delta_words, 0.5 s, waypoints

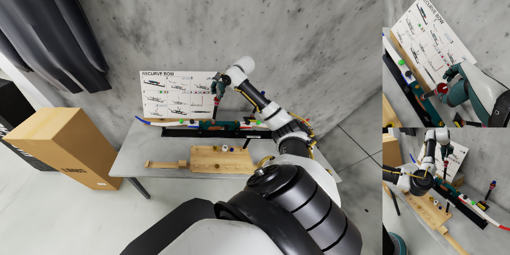R 144 404 625, -3 100 6, -41 -6 91, 39, tips 15 20 124, 24 74 125, 6 74 125, -10 40 64, -22 39 59. Base. Head -34 47. Camera 756, 0 73 68, 100 0 0

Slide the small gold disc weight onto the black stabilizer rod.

R left 40 down 46 near 84 tipnear 1 cw 19 close 1t500500500i500500500m500500500r500500502l500500501 B500500500
